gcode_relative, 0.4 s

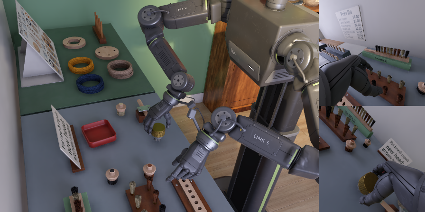R 410 -24 920, -2 0 -100, 99 14 -2, 65, tips 13 1 104, 17 79 106, 3 77 106, -10 74 102, -23 76 92. L 483 267 1030, 43 -33 -84, -61 -79 0, 33, tips 13 -8 105, 13 -71 106, 5 -37 62, -9 -33 55, -18 -33 50. Base. Camera 758 801 1707, -31 -74 -60, -94 34 6

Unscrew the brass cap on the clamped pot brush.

T1 G91 G1 X3.0 Y-0.8 Z-1.8 A-0.1 B-0.8 C-43.4 S58.2
T1 M100 (thumb) 0.1 1.1 -0.2
T1 M100 (index) 0.1 -2.9 0.0
T1 M100 (little) 0.7 1.1 -1.0
T2 G91 G1 X0.3 Y1.2 Z-0.4 A0.0 B0.0 C0.0 S32.7
